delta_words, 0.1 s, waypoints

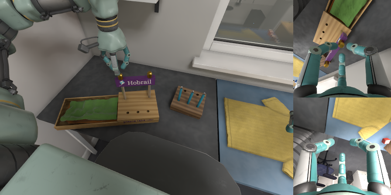R 397 309 126, 0 100 0, 87 0 -49, 44, tips 0 -30 147, 26 15 147, -26 15 147. L -111 322 393, 0 100 0, -93 0 37, 27, tips 0 21 146, 18 -10 146, -19 -11 146. Base. Head 19 52. Camera 559, 0 79 62, 100 0 0

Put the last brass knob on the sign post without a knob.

R right 0 tipaway 0 open 1t500500500i500500500m500500500 L right 0 tipaway 0 close 13t500493500i493503500m506504500 B500500500 E498499
